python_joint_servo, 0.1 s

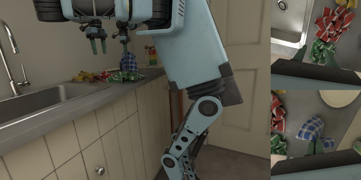R joints -46 144 71 106 108 -81 42, 463 -164 1060, 0 0 -100, 39 -92 0, 4. L joints 116 44 -81 119 100 -100 75, 405 175 1083, 1 0 -100, -2 -100 0, 60. Torso joints 463. Base. Camera -163 771 1064, 51 -82 -26, -86 -50 -12
right.servo_j([-0.811, 2.507, 1.232, 1.847, 1.878, -1.413, 0.727])
right.gripper.move(0.004)
left.servo_j([2.017, 0.764, -1.409, 2.071, 1.746, -1.740, 1.306])
left.gripper.move(0.060)
torso.move(0.463)
base.move(0.000, 0.000, 0.000)

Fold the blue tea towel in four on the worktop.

right.servo_j([-0.838, 2.507, 1.260, 1.816, 1.863, -1.436, 0.568])
right.gripper.move(0.006)
left.servo_j([2.018, 0.764, -1.408, 2.071, 1.746, -1.740, 1.306])
